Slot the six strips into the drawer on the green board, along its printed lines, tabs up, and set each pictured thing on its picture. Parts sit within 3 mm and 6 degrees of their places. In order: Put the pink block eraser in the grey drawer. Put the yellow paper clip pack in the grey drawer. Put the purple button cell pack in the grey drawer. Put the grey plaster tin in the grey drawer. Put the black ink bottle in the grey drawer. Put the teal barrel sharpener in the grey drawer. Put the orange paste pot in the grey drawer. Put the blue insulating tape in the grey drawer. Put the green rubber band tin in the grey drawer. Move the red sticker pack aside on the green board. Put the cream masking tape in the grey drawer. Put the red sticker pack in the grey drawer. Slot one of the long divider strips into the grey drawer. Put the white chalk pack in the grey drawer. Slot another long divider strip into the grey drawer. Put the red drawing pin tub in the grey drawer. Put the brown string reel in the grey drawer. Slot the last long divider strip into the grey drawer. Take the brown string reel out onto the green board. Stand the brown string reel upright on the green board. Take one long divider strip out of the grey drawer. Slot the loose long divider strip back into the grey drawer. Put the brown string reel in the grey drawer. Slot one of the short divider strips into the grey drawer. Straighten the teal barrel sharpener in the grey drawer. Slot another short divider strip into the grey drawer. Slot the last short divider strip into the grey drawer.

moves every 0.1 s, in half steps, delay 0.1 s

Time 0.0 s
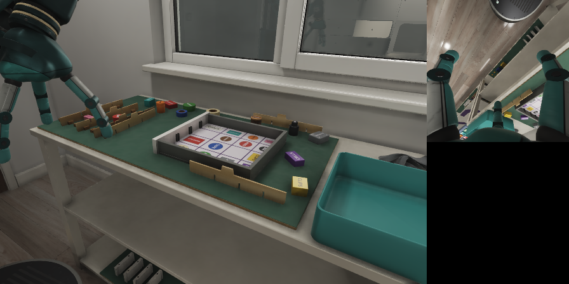C526 R433547352500600500539500592148t500416653i573542653m427542653e380511385

hold
R503500508500498500500t500506500i495497500m505497500
R511500517500492500500t500512500i490494500m510494500
R524500541500482500500t500511500i490494500m510494500
R539502569500468500500t500509500i491495500m509495500
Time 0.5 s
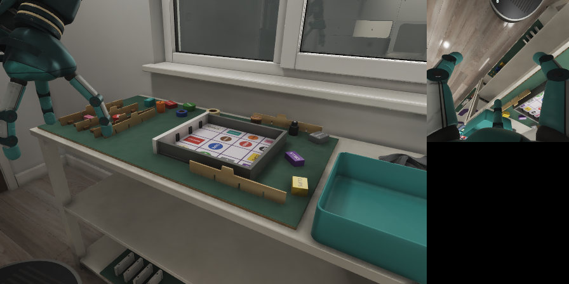C526 R437547357500600500530500595127t500428653i562536653m438536653e381511386

R548504592500460500500t500506500i491495500m509495500
R548504604500456500500t500505500i491495500m509495500
R545504609500456500500t500505500i491495500m509495500
R539508609500454500500t500507500i491495500m509495500
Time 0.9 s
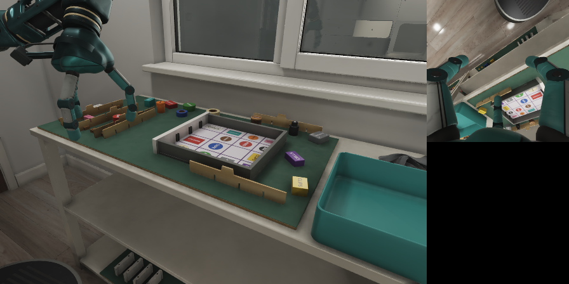C526 R446548379499600499500501600106t500435653i552530653m448530653e383510396

R533508610502456498500t500508500i490494500m510494500
R525510614502456498500t500508500i490494500m510494500
R519510614502456500500t500508500i490494500m510494500
R515512615500456500500t500508500i490494500m510494500
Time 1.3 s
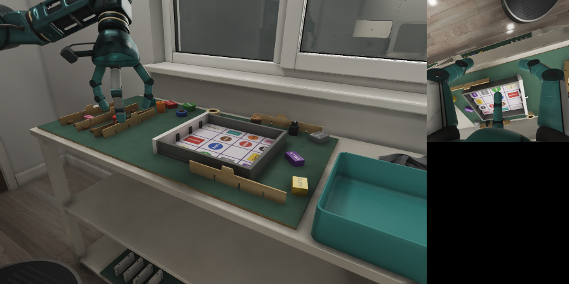C526 R451551402499600500468500595081t500445653i540523653m460523653e383509406

R509514616500458500500t500508500i495497500m505497500
R503514617502458500500t500509500i495497500m505497500
R497514616502458500500t500512500
R491514615502458498500t500503499i495497499m505497499
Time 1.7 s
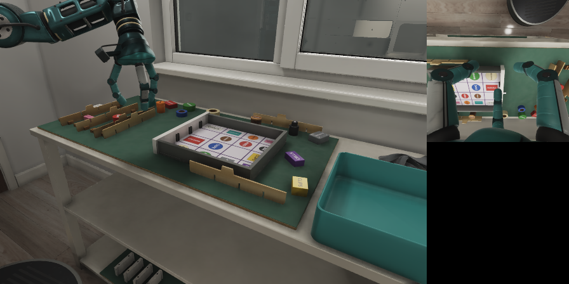C526 R452553423499600499445500583066t500456653i535520653m465520653e381509415

R485514614502460498500t500510497i485491495m515491495
R480514612502460500500t500504500i500500499m500500499
R476516613500460500500t500508499i495497498m505497498
R470516612500458500500t500499501i507504502m493504502
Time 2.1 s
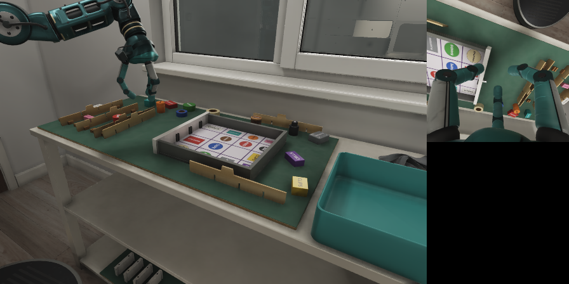C526 R447557449500600499421501561050t500464652i528516651m472516651e378508424

R464516611502458500500
R457516608502460500500
R453516604502462500500
R449516603502462500500
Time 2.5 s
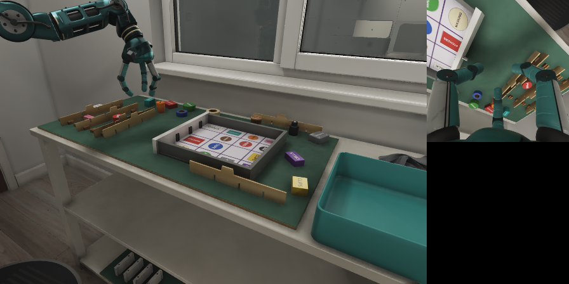C526 R438560471500600500407500536059t500462652i532519652m468519652e373507432

R444514601502460500500
R440514598500460500500
R435514595500462500500
R431514593502462500500
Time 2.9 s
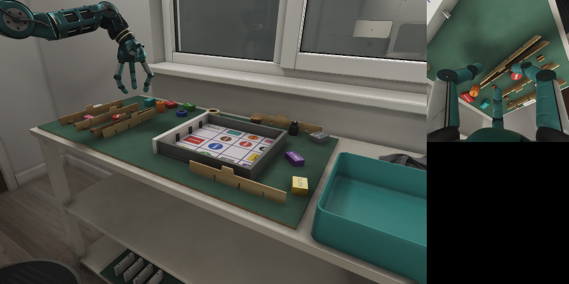C526 R427563489500600499401500512059t500462652i533519652m467519652e368506440

R427514590502462500500
R422514587500462502500
R419514581500462502500
R417512579502462500500
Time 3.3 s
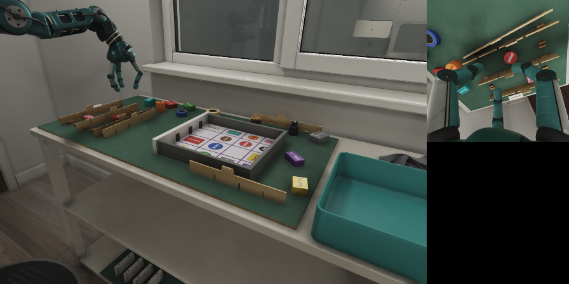C526 R409566508500600499402500482059t500462652i533519652m467519652e361504447

R412512574502462500500
R409510570502462500500
R407512567500462500500
R402510563500464502500
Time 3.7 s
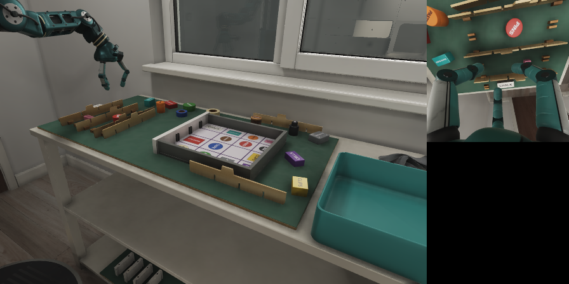C526 R393568521501600499409500459059t500462652i533519652m467519652e353503453

R400508560500464502500
R397508554502464502500
R396506550502462500500
R393506544502464500500
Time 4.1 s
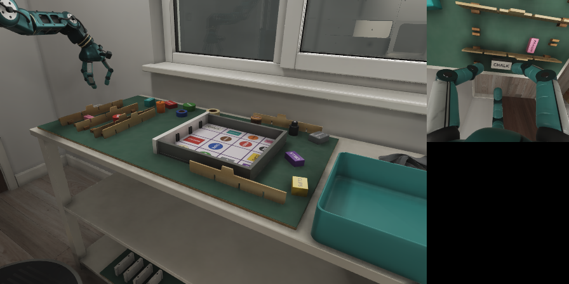C526 R369570533501600500425500434059t500462652i533519652m467519652e345500457

R391506541500464500500
R388506537500464502500
R389504531500464502500
R394502524500466502500
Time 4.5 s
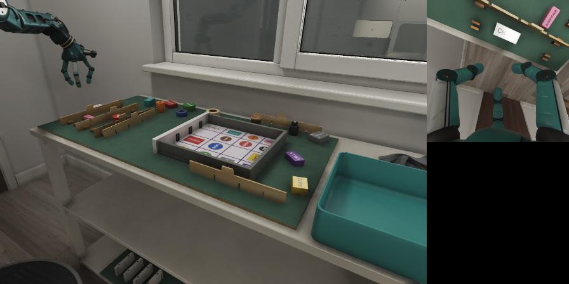C526 R349571540500600499441500419059t500462652i533519652m467519652e335497462

R414500519500474500500
R443500511500482500500
R473500506
R490500501
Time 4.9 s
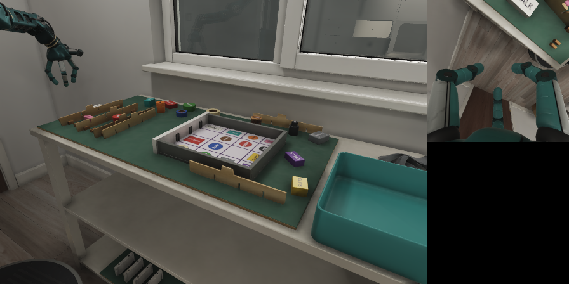C526 R336571542501600499453500412059t500462652i533519652m467519652e330495464

hold
hold
R502500500
B497500495
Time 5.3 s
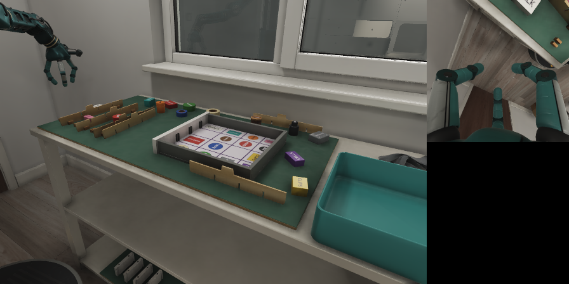C526 R335571542500600500453500412059t500462652i533519652m467519652e330495464

B489500483
B479501466
R501496496 B469501450
R503494491 B461502438
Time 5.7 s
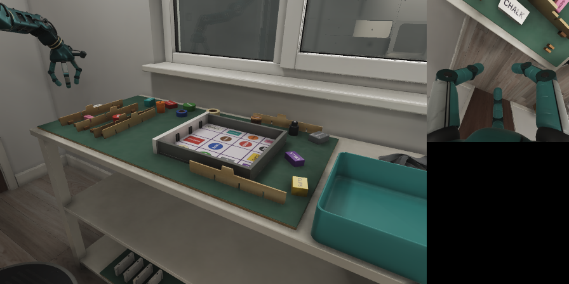C526 R346572535500600499446499416059t500462652i533519652m467519652e334495456

B456503430
B454503425
R500500502 B455503428
B458503435
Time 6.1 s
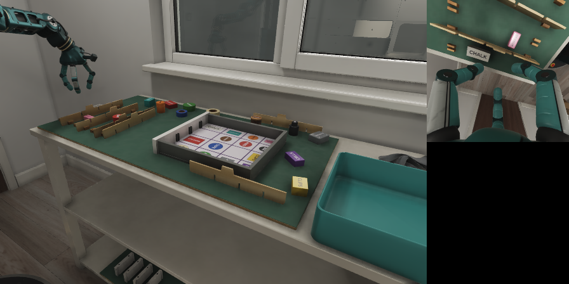C526 R369571510500600500430500429059t500462652i533519652m467519652e341495437

B465502444
R498500502 B474501460
R498502502 B484501476
R499504504 B496500488
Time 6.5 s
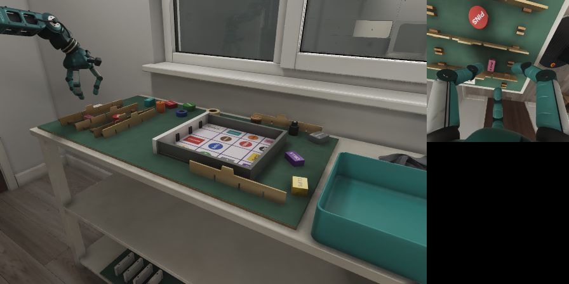C526 R380570493500600500422500438059t500462652i533519652m467519652e343495424

R499506506500498500500 B510500486
R503504506 B524500471
B537499452
R510504502500502502500 B547498437
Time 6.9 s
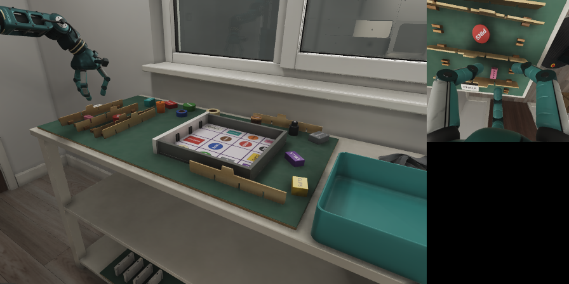C526 R395571493501600500418501443059t500462652i533519652m467519652e354496426

R510504500 B553497429
B555496427
B552497432
B544498443
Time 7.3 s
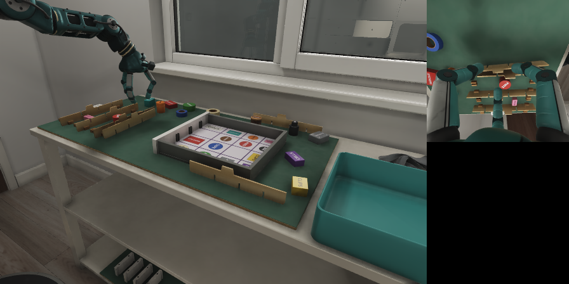C526 R445572485500600500407500463059t500462652i533519652m467519652e386495428

B533498457
B520499473
R492494499 B511499495
R490494501 B516500518
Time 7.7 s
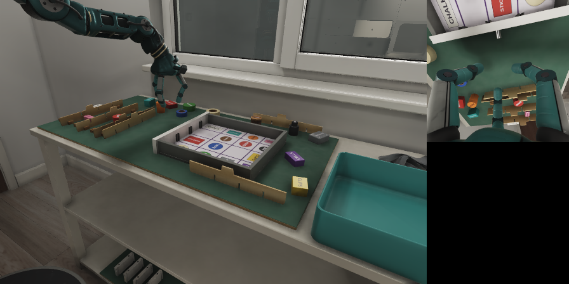C526 R459571480499600500405499469059t500462652i533519652m467519652e400495427

B530501536
R501502508 B544502549
B549502552
R509510507498498500500 B544501546
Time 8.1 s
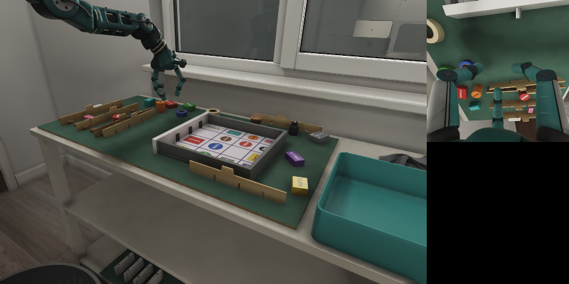C526 R458571504500600500410500456059t500462652i533519652m467519652e406495441

R500502500 B530501532
hold
R488486490
hold
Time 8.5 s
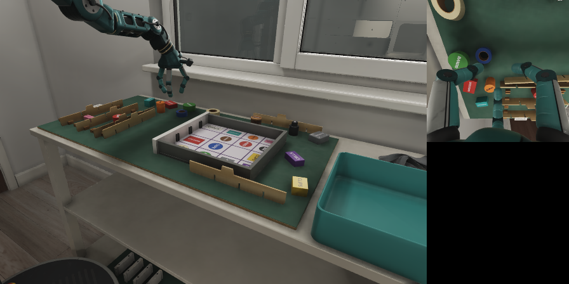C526 R457572512500600499412500452059t500462652i533519652m467519652e408496448

R499494492502502500500
R507504503
hold
hold
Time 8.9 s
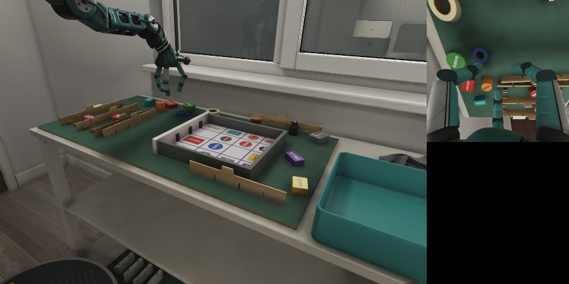C526 R458571510500600500412500453059t500462652i533519652m467519652e408496448

hold
hold
hold
hold
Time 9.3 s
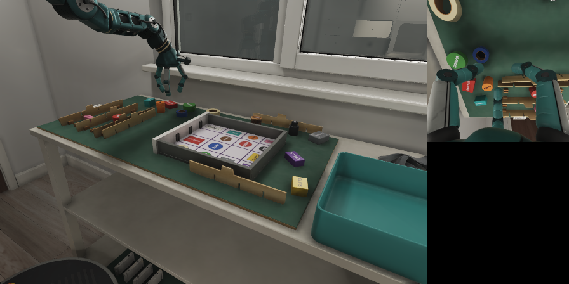C526 R457570510500600500412500453059t500462652i533519652m467519652e408496448

B503500500
B509500500
B511500500
hold
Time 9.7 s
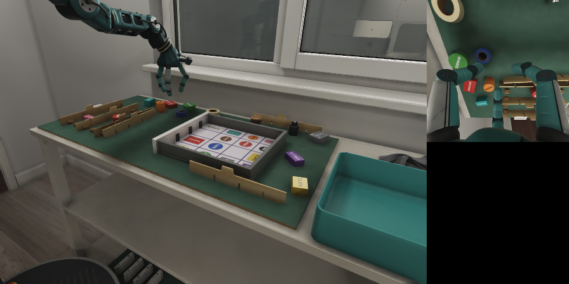C526 R459571512500600500412500453059t500462652i533519652m467519652e410496449

hold
hold
hold
hold
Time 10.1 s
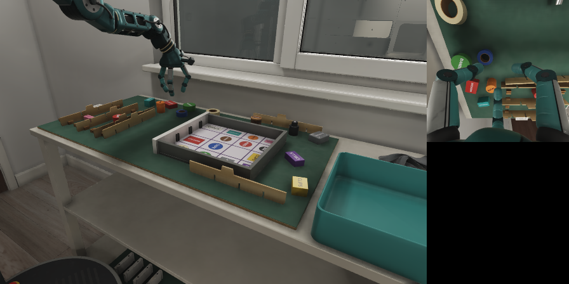C526 R460571512500600500412500453059t500462652i533519652m467519652e411496449

hold
hold
hold
hold
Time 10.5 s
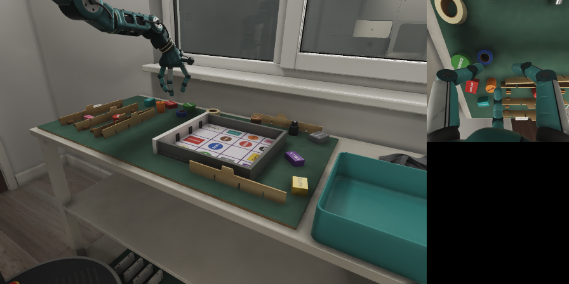C526 R460571512500600500412500453059t500462652i533519652m467519652e411496449

hold
hold
R500498500e497518496
Re495532493
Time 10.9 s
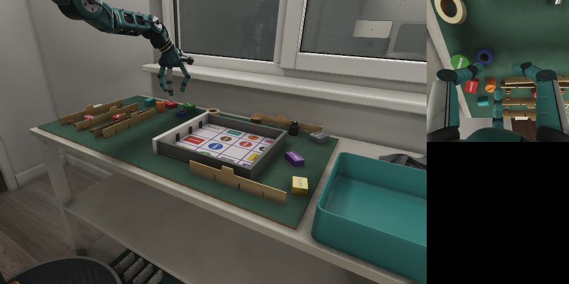C526 R460571512500600500412500453059t500462652i533519652m467519652e411496449

R500502500e495536493
Re497526496
hold
hold
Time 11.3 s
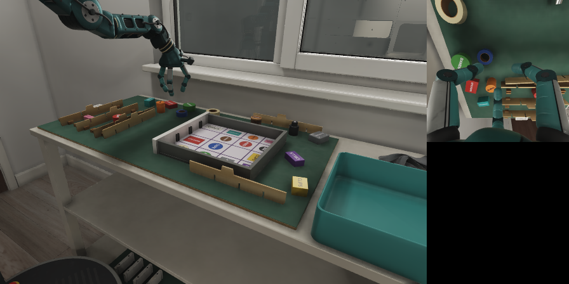C526 R460571512500600500412500453059t500462652i533519652m467519652e410502448

hold
hold
R490502503502506502500t500501500i499499500m501499500
R477502509505516505500t500507500i494497500m506497500
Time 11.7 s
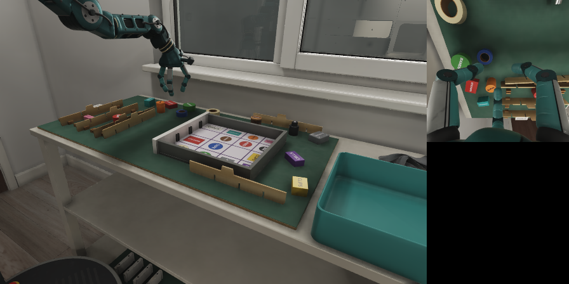C526 R459571512500600501411500454059t500462652i532519652m467519652e410502448

R448504520508536513500t500511500i490494500m510494500
R426504529513554518500t500501500i498499500m502499500
R408504536516566524500t500509497i488493496m512493496
R404504535516574524500t500504500i497498500m503498500
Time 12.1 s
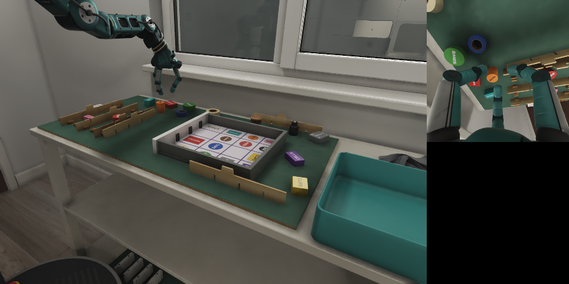C526 R445572518490599511401491486042t500469652i525514652m475514652e405503451

R406500534512578525500t500506499i493496498m507496498
R411500529510580525500t500512496i485491493m515491493
R419500526508580525500t500498501i502501501m498501501
R424502519506580523500t500504499i496498499m504498499
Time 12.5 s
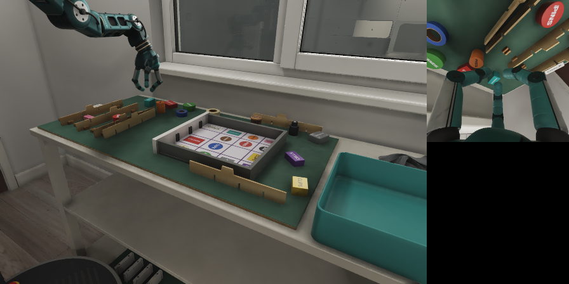C526 R425572525484595528415472545022t500478650i516509649m484509649e398501455

R430502517503580522500t500494503i509505505m491505505
R433504510501582520500
R438506503499582520500
R439510497497582519500
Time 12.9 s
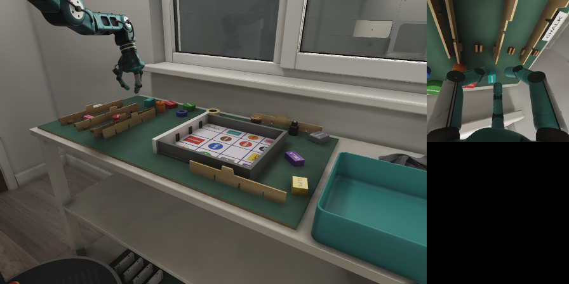C526 R413573527489593536451463579033t500474652i521512652m479512652e394500457

R442512491492582517500
R441512485490582516500
R442508476488582514500
R441508468488580512500
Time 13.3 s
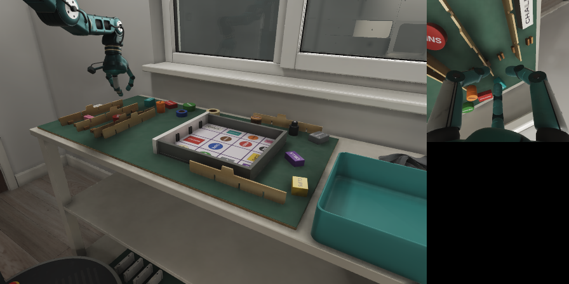C526 R401575524500594534507466594034t500474652i522513653m478513653e389501457

R442508462485580510500
R441510454483578511500
R440510448481576507500
R441512442479574505500
